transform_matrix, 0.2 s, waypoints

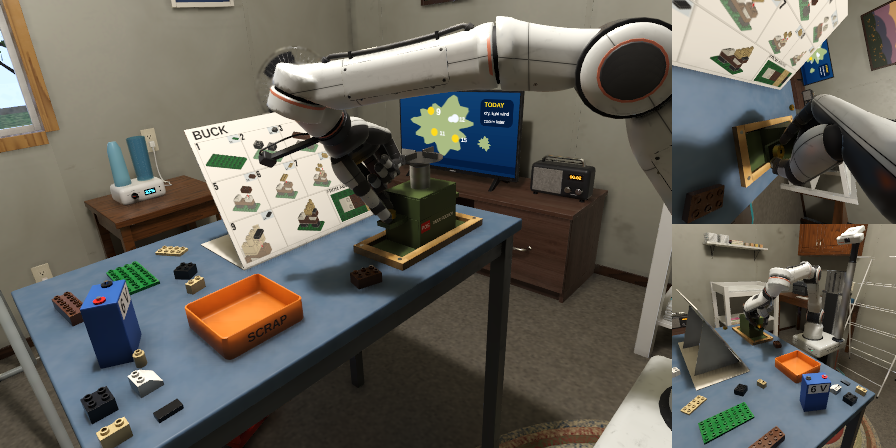R 605 91 99, -39 -30 -87, 61 -79 0, 16, tips 22 40 176, 21 94 178, 9 61 105, -14 57 93, -30 55 85. Base. Camera 57 679 398, 71 -60 -37, -67 -74 -9
matrix: 0.689 0.614 -0.385 0.605 0.538 -0.789 -0.296 0.091 -0.486 -0.004 -0.874 0.099; gripper: 0.016; thumb: 0.022 0.040 0.176; index: 0.021 0.094 0.178; middle: 0.009 0.061 0.105; ring: -0.014 0.057 0.093; little: -0.030 0.055 0.085
base: 0.000 0.000 0.000

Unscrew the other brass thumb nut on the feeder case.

matrix: 0.682 0.618 -0.392 0.604 0.537 -0.786 -0.305 0.091 -0.497 -0.003 -0.868 0.098; thumb: 0.022 0.041 0.176; index: 0.022 0.093 0.178
